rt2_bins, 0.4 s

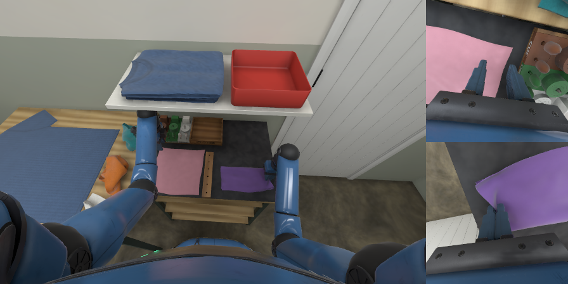R 460 -246 19, 0 8 -100, 0 100 8, 5. L 588 296 72, 0 0 -100, 100 0 0, 38. Head 3 54. Camera 103 4 794, 58 3 -81, 5 -100 0

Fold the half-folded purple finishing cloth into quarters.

0 128 128 132 127 128 128 255 128 128 128 128 128 128 151 128 128
